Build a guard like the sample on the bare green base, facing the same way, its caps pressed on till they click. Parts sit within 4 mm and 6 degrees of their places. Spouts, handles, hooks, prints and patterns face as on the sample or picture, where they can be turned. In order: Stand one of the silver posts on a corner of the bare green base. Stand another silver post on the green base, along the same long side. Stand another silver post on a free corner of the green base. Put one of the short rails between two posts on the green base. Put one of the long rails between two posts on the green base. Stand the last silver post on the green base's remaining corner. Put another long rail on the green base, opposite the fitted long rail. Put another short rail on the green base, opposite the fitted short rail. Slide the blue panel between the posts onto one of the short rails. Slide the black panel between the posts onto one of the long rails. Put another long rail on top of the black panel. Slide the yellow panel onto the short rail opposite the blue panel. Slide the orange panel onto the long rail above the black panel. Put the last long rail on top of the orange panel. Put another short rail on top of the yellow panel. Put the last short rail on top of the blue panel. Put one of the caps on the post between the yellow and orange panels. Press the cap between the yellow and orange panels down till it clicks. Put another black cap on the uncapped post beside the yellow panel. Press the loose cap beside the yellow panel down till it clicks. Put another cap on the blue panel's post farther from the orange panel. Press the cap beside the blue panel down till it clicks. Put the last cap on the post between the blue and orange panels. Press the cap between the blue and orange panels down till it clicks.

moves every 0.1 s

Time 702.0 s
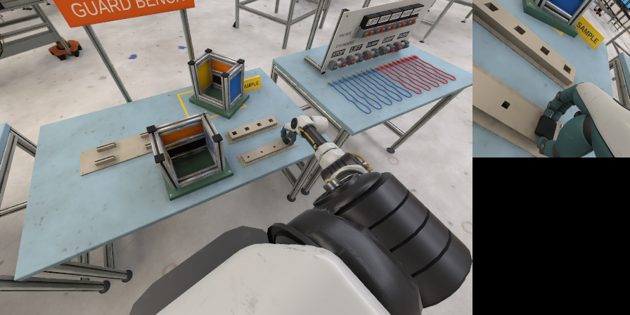C555 R564680403500600500459500591030t515524624i523568626m506571626r490540566l479539559e569602307 E465555

Rt501511497i499493498m500492497r500500497l500500497
Rt501513497i499492498l501500497
Rr500500497
Rr500500497l501501497
hold
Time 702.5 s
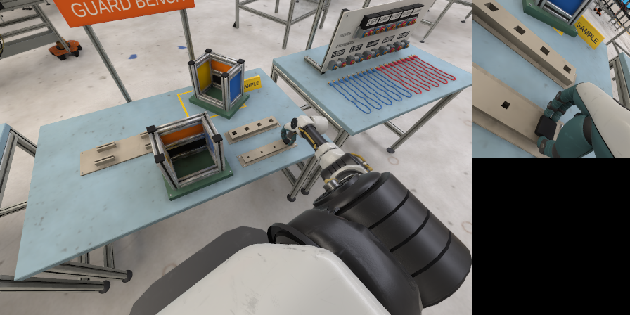C555 R564680403500600500459500591030t515524624i523568625m506571626r490540561l479540555e569602307 E465555

Rr500500497l500500498
Rr500500497l500500498
R500496497
R500491497
R499483498r499501498l500501499
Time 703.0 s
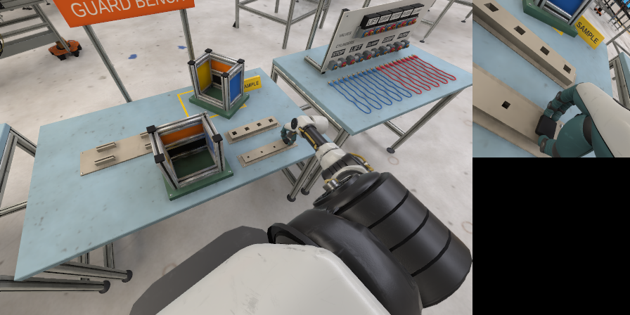C555 R564680403500600500459500591027t515527624i523568626m506569625r491540558l479540553e570602306 E465555

R496473498t501512497i499491498m500493498
R488470497
R476470497t501513497m500494499r500501499l500501499
R463472496
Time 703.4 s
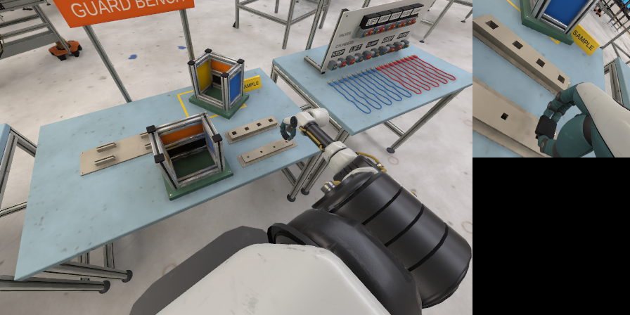C555 R559669403501600500459500591026t515526624i523567625m506568625r490541557l478541552e576600303 E465555

R454471496
R449470495r500502499
R448468495
R449468495
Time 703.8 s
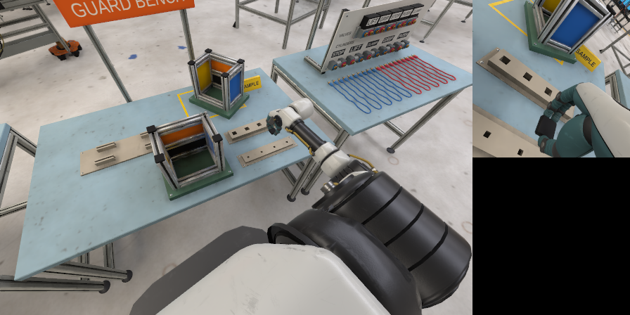C555 R541658401501600500459500591026t515526624i523567625m506568625r490543556l478542551e573604302 E465555

R448468495
R449469495
R448469495
R449469495
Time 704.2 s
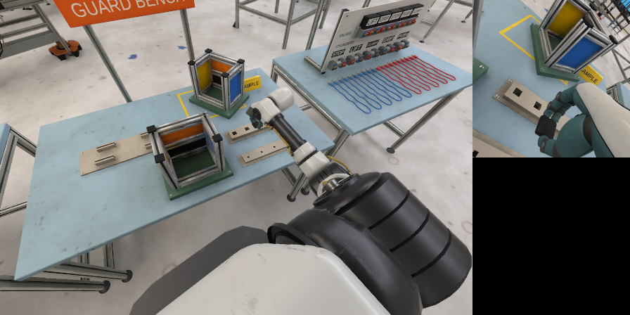C555 R520645399501600500459500591026t515526624i523567625m506568625r490543556l478542551e560609304 E465555

R449468495
R449468495
R449468494
R449469494500499500500
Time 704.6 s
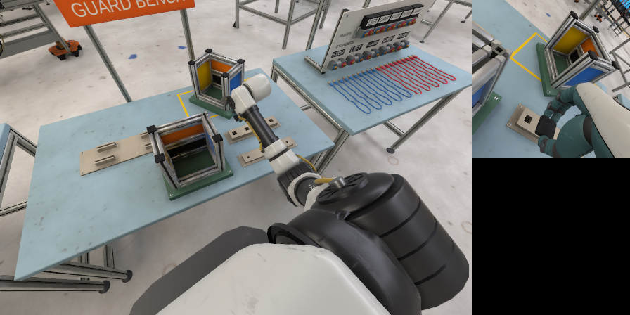C555 R499633398500600500459500591026t515526624i523567625m506568625r490543556l478542551e540613307 E465555

R449468495
R450469495
R451469494
R457473494
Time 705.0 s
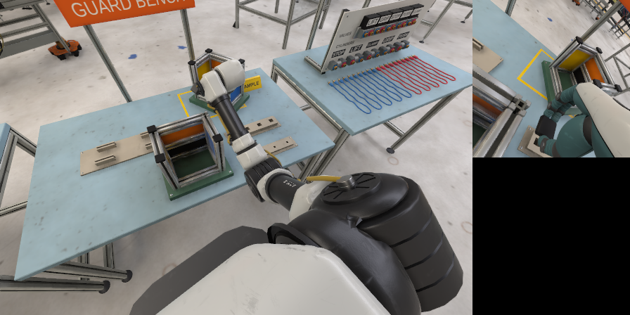C555 R479621396500600500458500591026t515526624i523567625m506568625r490543556l478542551e517609309 E465555

R465477495
R476487497
R486498498
R494507498
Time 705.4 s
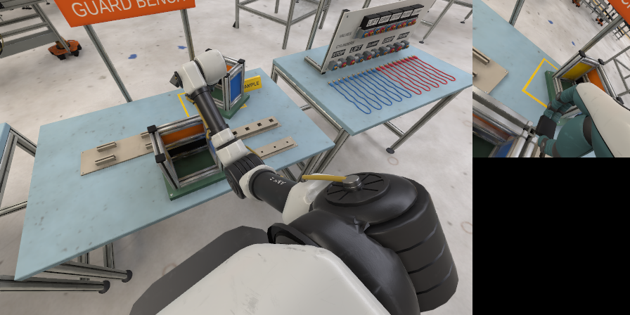C555 R469615395501600500458500591026t515526624i523567625m506568625r490543556l478542551e506605310 E465555

R498510498
R499509498
hold
hold
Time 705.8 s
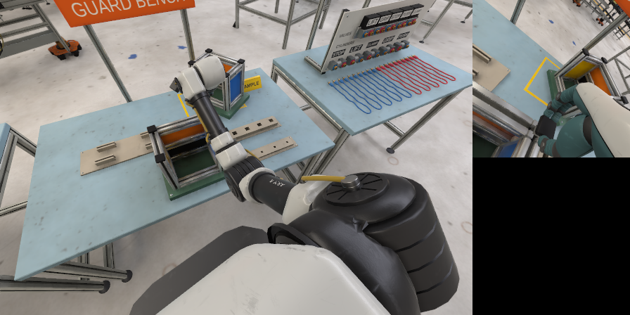C555 R468620395500600500458500591026t515526624i523567625m506568625r490543556l478542551e506606308 E465555

R500498499
hold
Rt502514496m499495498
hold
R500499498501500500500
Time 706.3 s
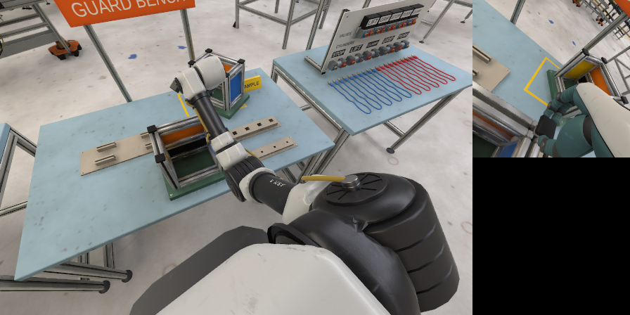C555 R468620395500600500458500591026t515526624i523568626m506568625r490543556l478542551e506606308 E465555

R500501498502501500500
R500503497503501500500
R500504497504501499500
R499505497503501499500
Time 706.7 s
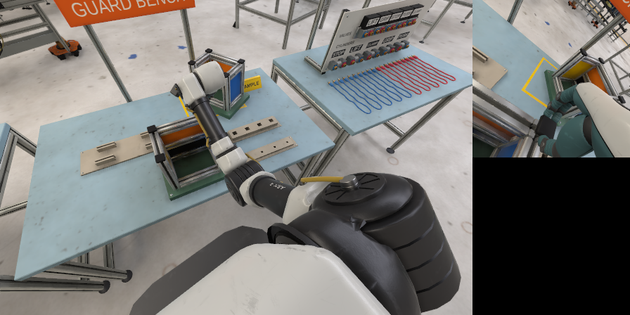C555 R468622395501600504459497591026t515526624i523568626m506568625r490543556l478542551e506608306 E465555

R499506498502501499500
R500506499
R500505499
R500503499
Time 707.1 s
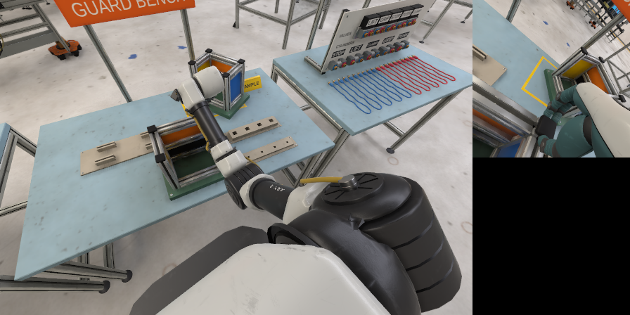C555 R468624395502600505460496591026t515526624i523568626m506568625r490543556l478542551e507609304 E465555

hold
R500499498501500500500
hold
hold
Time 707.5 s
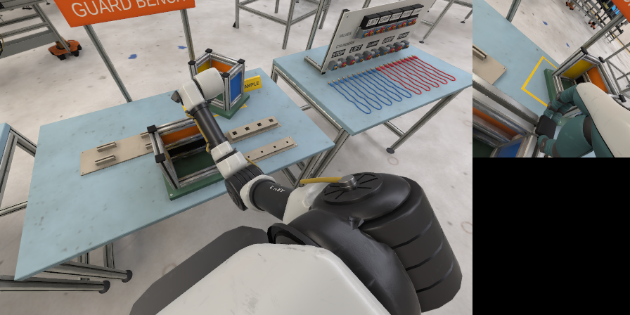C555 R468625395502600506460495591026t515526624i523568626m506568625r490543556l478542551e507610304 E465555

R500497499t501510498i500494499m500497500
Rt500503500i500498500m500499500
R500497499t500499500i500501500m500501500
Rt500497500i499503500m500503500
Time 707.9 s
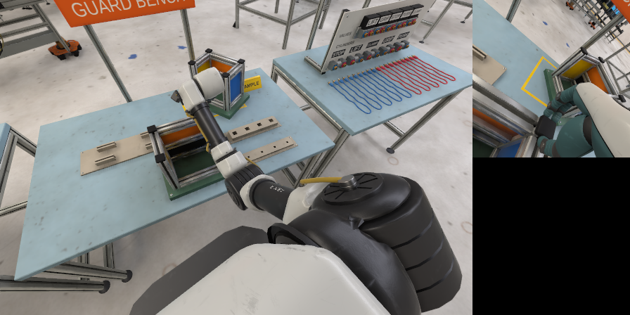C555 R468625395502600506460495591029t515524624i523569626m506569626r490543556l478542551e507610304 E465555

Rt500495500i500505500m500505500
Rt500493500i500508500m500506500r500498504l501498502
Rt500495500i500505499r500499504l501498505
Rr500498507l500499504
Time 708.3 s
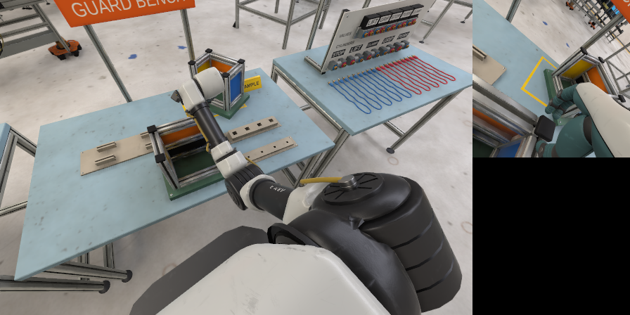C555 R468624395502600506460495591042t515518624i523576625m506575626r490542560l479540554e507610304 E465555

Rr500500504l500499503
R499496498r500500503l500500502
R499493498r500500502
R499490500r500500502l500500502
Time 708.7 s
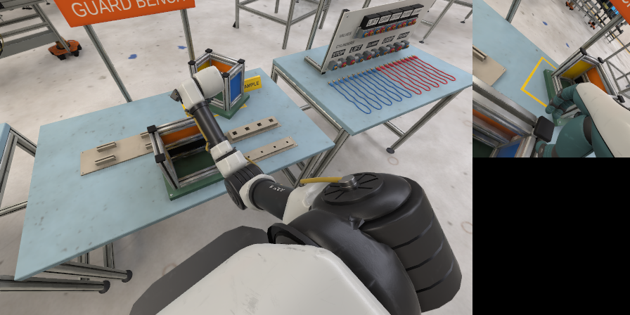C555 R468623395502600506460495591043t515518624i523576625m506576626r490541564l478540557e506610304 E465555

R498488503499500500500r500500502
R497489508498500501500l500500502
R494492514496500501500r500499501
R493496514496500501500r500499501l501500501
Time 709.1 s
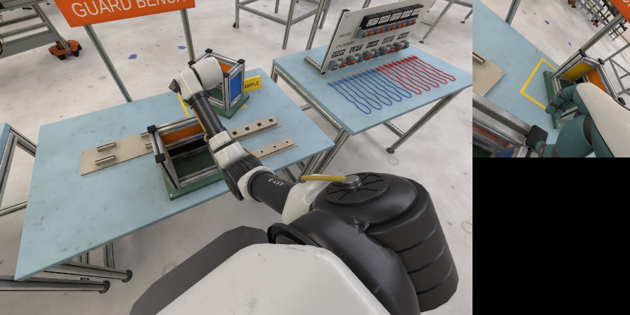C555 R466620400501600502460499592043t515518624i523576625m506576626r490541566l478539559e505606309 E465555

R494497511
R497498505499500501500
R499497501
hold
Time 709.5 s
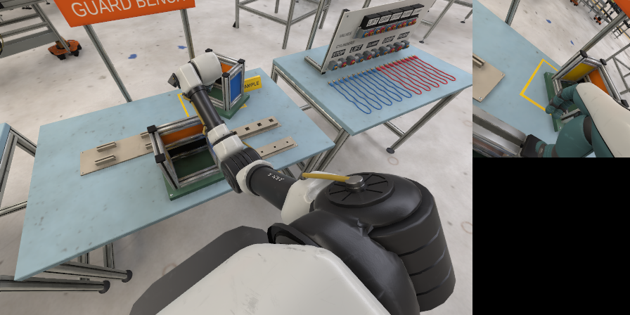C555 R465620402500600500460500592043t515518624i523576625m506576626r490540566l479539559e504602312 E465555

hold
hold
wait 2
R499499499
hold
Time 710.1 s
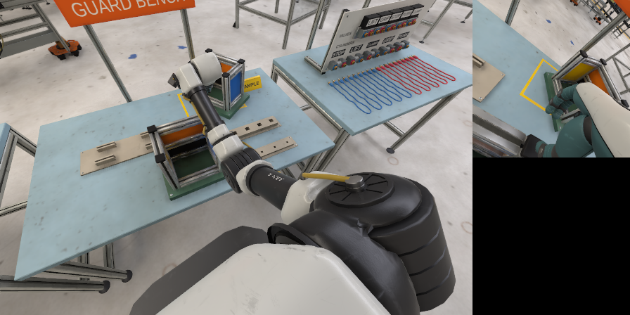C555 R465620402500600500460500592043t515518624i523576625m506576626r490540566l479539559e504602312 E465555

R500499498
hold
hold
hold
R500501499
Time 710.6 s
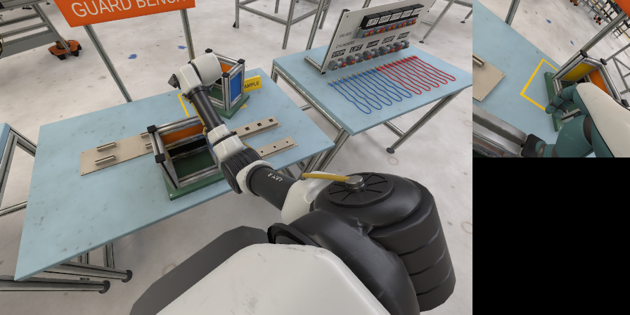C555 R465620402500600500460500592043t515518624i523576625m506576626r490540566l479539559e504602312 E465555

R500505499
R500509499
R499510499
R500512498
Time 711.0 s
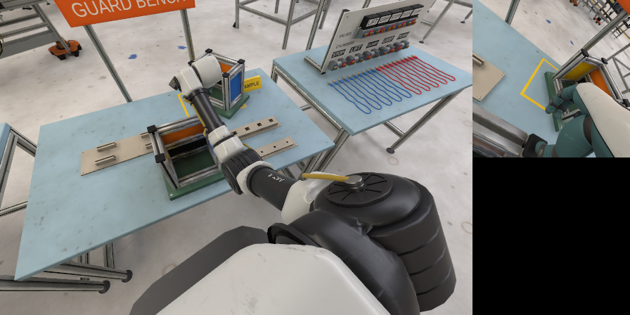C555 R465622402499600501460499592044t515517624i523576625m506576626r490540566l479539559e504603312 E465555

R500517498
R500520498t500501501
R500522499
R500523499
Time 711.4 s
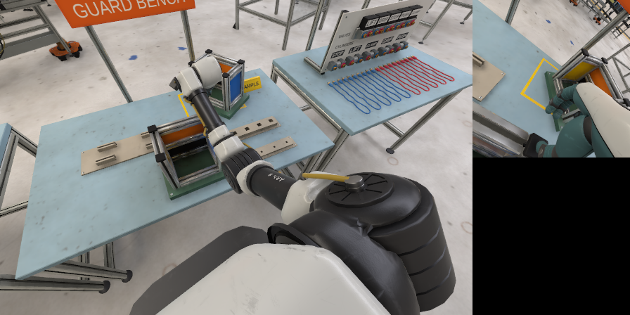C555 R465623404499600501460499592043t515518624i523576625m506576626r490540566l479539559e504602314 E465555

hold
R499519498t500500502
R499514498
R499506498
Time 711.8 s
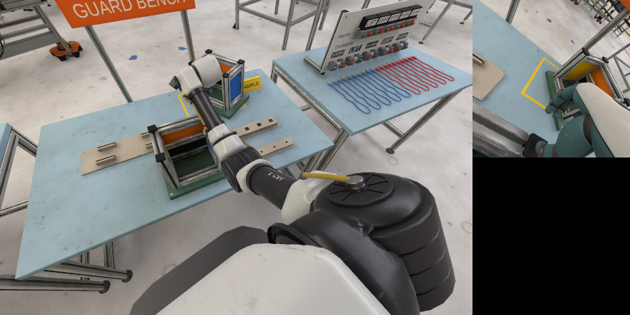C555 R465623404500600499460500592043t515518625i523576625m506576626r490540566l479539559e504602314 E465555

R500498498
R499494498
R499491498
R499491497t500500499
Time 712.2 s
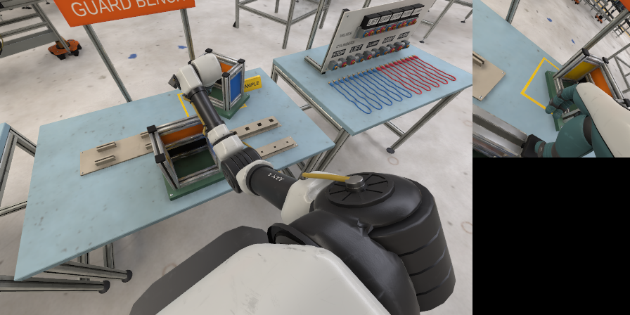C555 R465621402500600499460501592043t515517626i523576625m506576626r490540566l479539559e504602312 E465555

hold
R500497497
hold
hold
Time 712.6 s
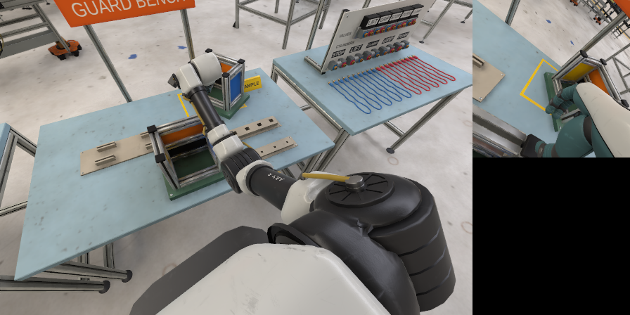C555 R465620402500600500460500592043t515518625i523576625m506576626r490540566l479539559e504602312 E465555

R500494498t500488500i501512501m501512500
R501487496t500476500i501524501m501524500
R505479488t500472498i500526499m500528499
R509475480m500519499
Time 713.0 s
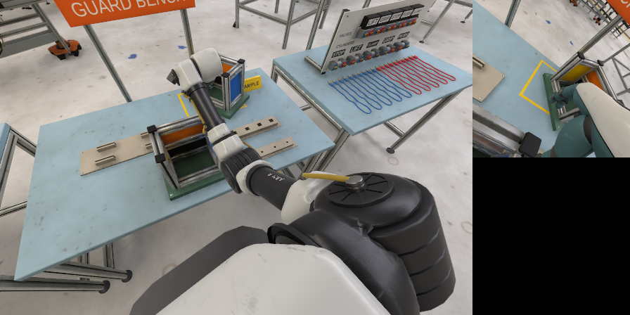C555 R467615399500600500460499592094t515493624i524601625m506602626r490540566l479539559e504602312 E465555

R512476472i500507498
R512479470
R510486476
R506491484
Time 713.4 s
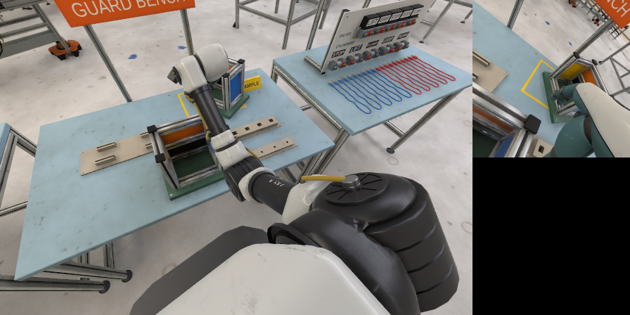C555 R471608390499600501460499592096t515487623i524605624m506606625r490540566l479539559e506606309 E465555

R502496492
R500497496
hold
hold
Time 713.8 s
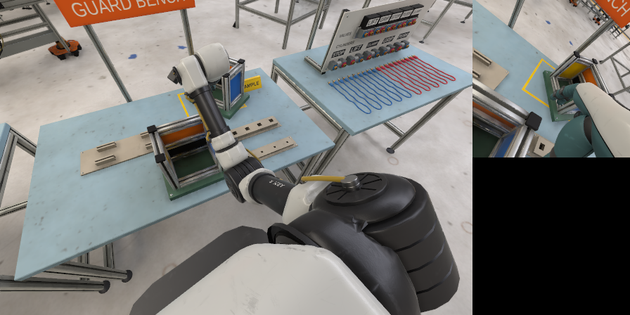C555 R471608388500600500460500592096t515487623i524605624m506606625r490540566l479539559e506607308 E465555

hold
hold
hold
hold
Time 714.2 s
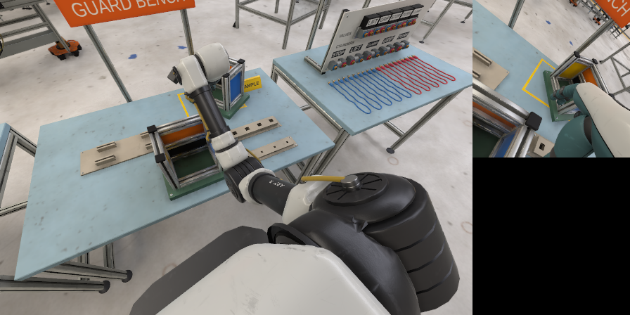C555 R471608388500600500460500592096t515487623i524605624m506606625r490540566l479539559e506607308 E465555

hold
hold
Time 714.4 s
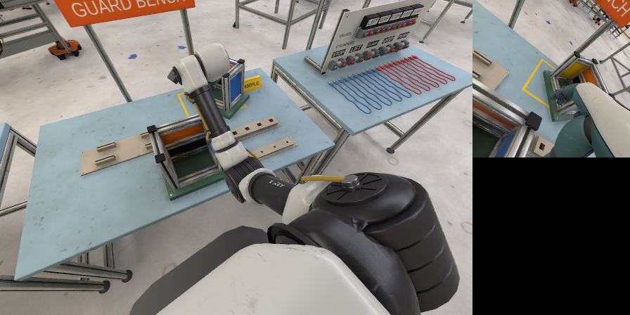C555 R471608388500600500460500592096t515487623i524605624m506606625r490540566l479539559e506607308 E465555

hold
hold
hold
hold
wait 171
done
